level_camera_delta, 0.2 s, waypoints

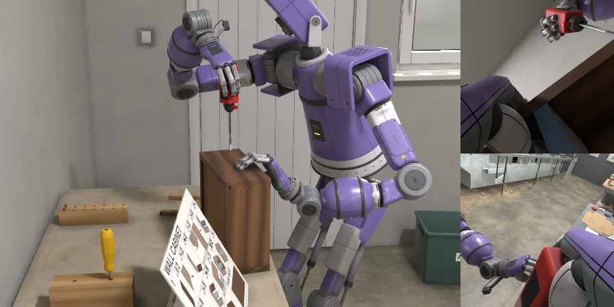R 4 350 1766, 26 96 6, 34 -3 -94, 33, tips -3 21 121, 21 65 124, 4 74 126, -16 67 122. L 20 539 1600, -96 0 -27, 1 100 -5, 10, tips 15 -35 125, 18 -59 125, 4 -59 125, -12 -58 122. Base. Camera 791, 0 29 96, 100 1 0

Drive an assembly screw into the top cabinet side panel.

R500500500500500500485t515548481i499475489m500482494r503494498 L500500500501500500490t505462480i501523490m501510495r501507497 B500500500
